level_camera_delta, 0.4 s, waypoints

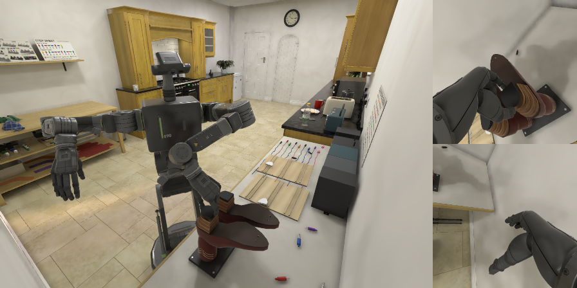R -503 453 585, 0 100 0, 35 0 -94, 96, tips 15 -12 123, 21 106 124, 4 106 125, -13 107 122, -28 104 102. L -28 514 530, 12 98 13, -77 1 63, 30, tips 15 -16 124, 15 -75 125, 6 -45 62, -10 -42 56, -22 -42 51. Base. Camera 778, 0 44 90, 100 0 0

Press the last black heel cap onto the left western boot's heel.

R500500500t500500500 L501505502495505505485t501490499i501510499m500500500r500500500l500500500 B500500500
